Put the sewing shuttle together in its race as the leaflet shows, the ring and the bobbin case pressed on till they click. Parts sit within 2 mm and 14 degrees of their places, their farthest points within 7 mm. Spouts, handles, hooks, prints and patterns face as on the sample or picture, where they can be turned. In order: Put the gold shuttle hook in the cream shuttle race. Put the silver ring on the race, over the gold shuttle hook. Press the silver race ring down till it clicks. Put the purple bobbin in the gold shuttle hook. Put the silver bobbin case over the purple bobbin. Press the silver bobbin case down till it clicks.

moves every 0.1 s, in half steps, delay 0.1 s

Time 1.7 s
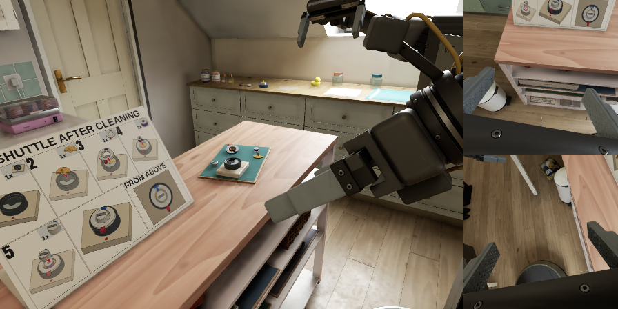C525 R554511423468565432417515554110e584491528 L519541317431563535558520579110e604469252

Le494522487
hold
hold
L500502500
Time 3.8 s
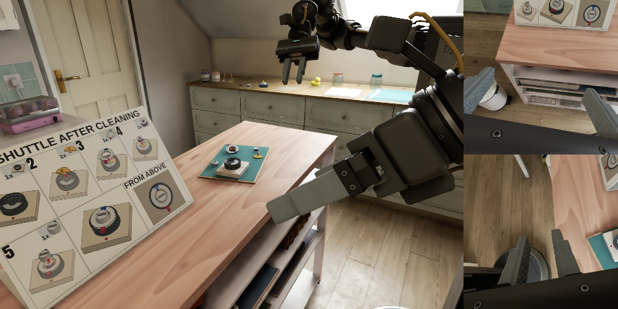C525 R541541451474570434412510546028e595515542 L519541318431563534558520579110e604472249

R468582568508490501500e520522513
R468582566508490503500e515522506
R468584566510490503500
R468586564510492503500
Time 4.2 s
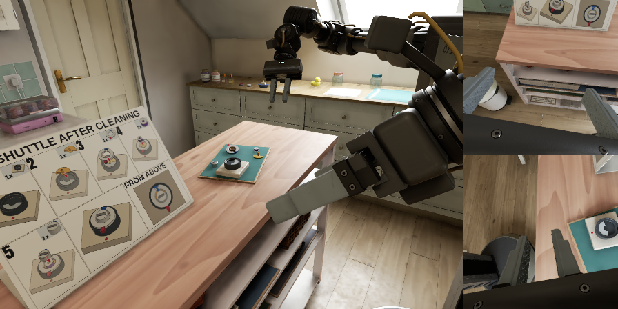C525 R534557465478573436409507540028e599521544 L519541318431564534558520579110e604472249

R471586562508492501500
R471588562508492501500
R471590558508492503500
R474592555508492503500
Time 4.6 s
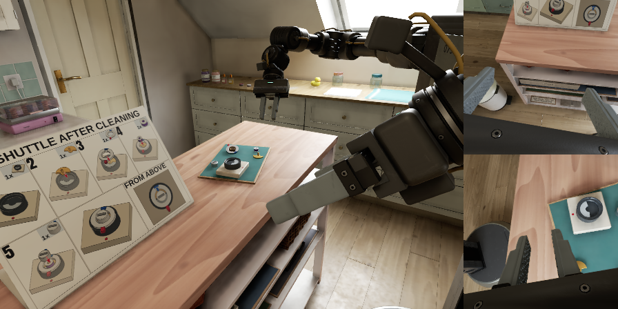C525 R527575478481576438406504534028e598526544 L519541318431564534558520579110e604472249

R477592549506494503500
R480590541506494503500
R483580530
R491568519504498501500
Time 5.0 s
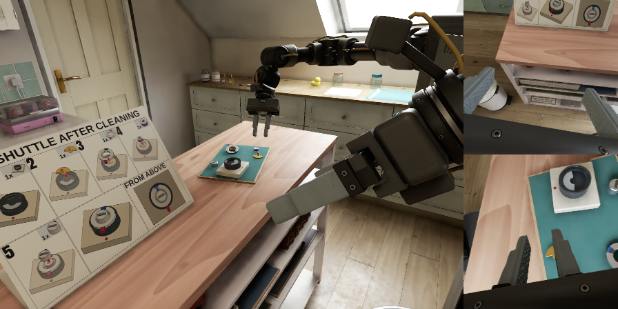C525 R523593488483578440404501529028e595532542 L519541318431564534558520579110e604472249

R496550512
R497532504
R500516502
hold
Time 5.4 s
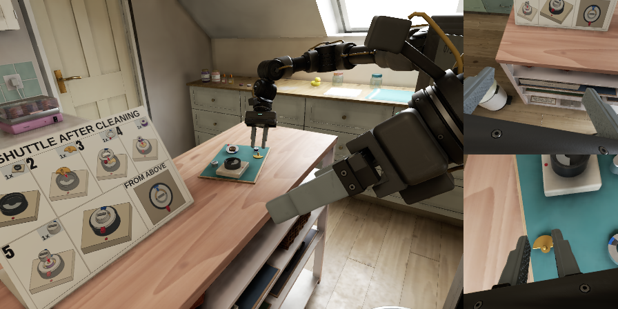C525 R521604490483579441404501528028e593536540 L519541318431564534558520579110e604472249

hold
hold
R500506500
R500514500
R500522500
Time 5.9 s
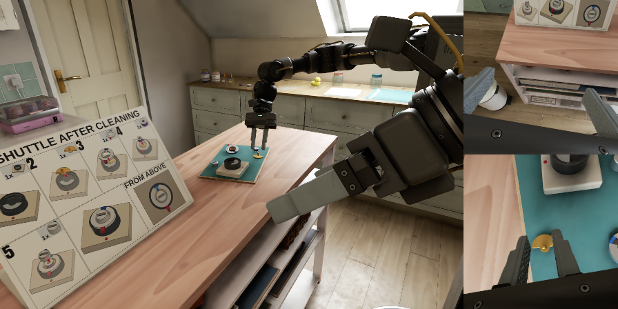C525 R521605490483579442404500529028e594537540 L519541318431564534558520579110e604472249

R500522500500500500488
R500516500
R500510500
hold
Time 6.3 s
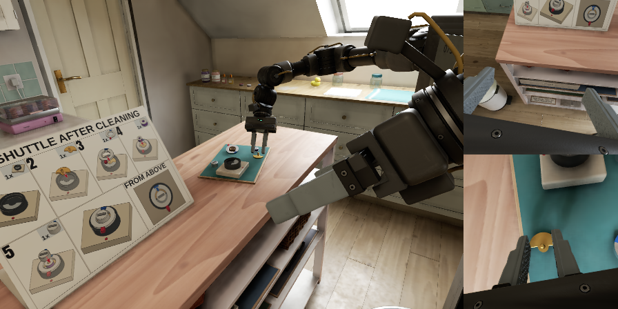C525 R521609490483579441404500529021e593539540 L519541318431564534558520579110e604472249

hold
R500500500500500500484
hold
hold
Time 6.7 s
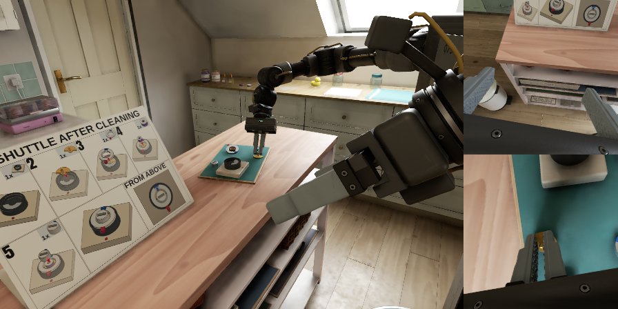C525 R521610490483579441404500529005e593539540 L519541318431564534558520579110e604472249

hold
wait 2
R498490498
R496478497500504500500
R493470495500514500500
